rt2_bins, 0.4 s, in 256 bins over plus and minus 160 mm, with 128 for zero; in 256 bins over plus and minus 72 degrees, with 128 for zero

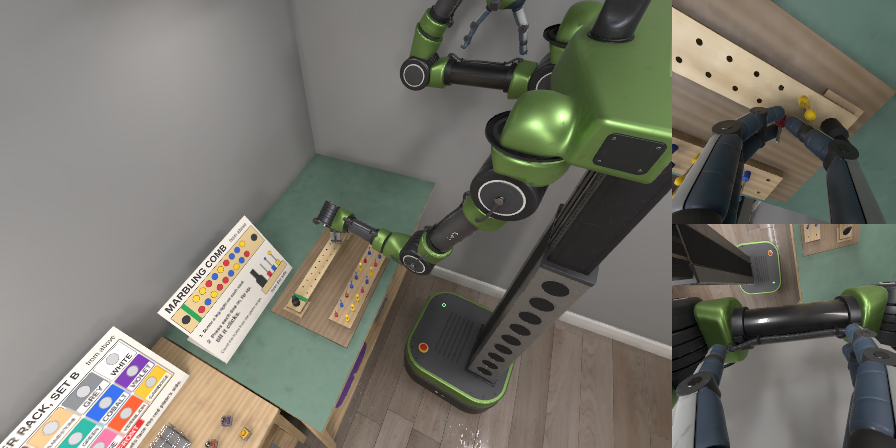R 260 -220 1525, 0 0 -100, 100 0 0, 126, tips 0 -75 146, 12 74 147, -12 74 147. L 604 132 863, 0 0 -100, 50 -86 0, 1, tips 0 10 145, 12 -8 146, -12 -10 147. Base. Camera 77 759 1898, 42 -50 -76, -83 -55 -9

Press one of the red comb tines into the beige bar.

0 128 128 128 128 128 128 0 128 128 128 128 128 128 128 128 128 128 130 127 128 128 128 255 128 128 128 128 128 128 128 128 128 128 128 128
